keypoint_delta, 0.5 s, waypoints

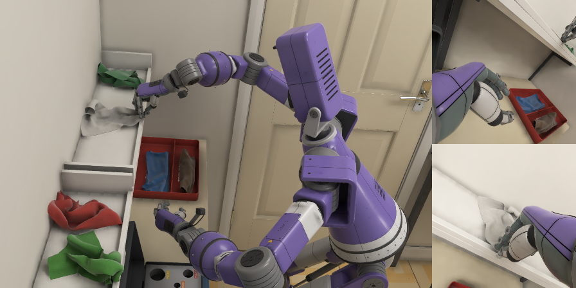R -158 942 1420, -23 97 1, -97 -23 4, 0, tips 12 41 124, 24 46 124, 2 51 126, -10 43 56. L -28 1130 1174, 16 42 89, 98 0 -18, 31, tips 15 -24 125, 24 -70 125, 6 -70 125, -10 -40 66. Base. Camera 1305, 6 59 80, 100 -9 0

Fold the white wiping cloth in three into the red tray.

R511493501500500501500501501t505523490i496492496m503487493r500499501 L500500500505500500496500501t500500499i500500500m500500499r500500500 B500500500
